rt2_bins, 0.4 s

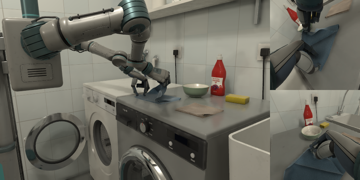R 642 -57 925, 49 39 -77, 67 -74 5, 0, tips 19 46 120, 30 55 121, 6 50 122, -8 29 64, -17 31 56. L 545 30 870, 0 -3 -100, -90 44 -2, 24, tips 15 -28 122, 23 -67 123, 6 -67 123, -8 -31 79, -18 -33 70. Camera 30 -896 1107, 45 87 -20, 89 -46 -2

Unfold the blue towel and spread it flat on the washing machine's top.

0 128 128 128 128 128 128 255 128 128 128 128 128 128 128 128 128 128 128 128 128 128 128 128 128 127 128 128 128 214 128 124 128 128 131 128 128 132 128 128 128 128 128 128 128
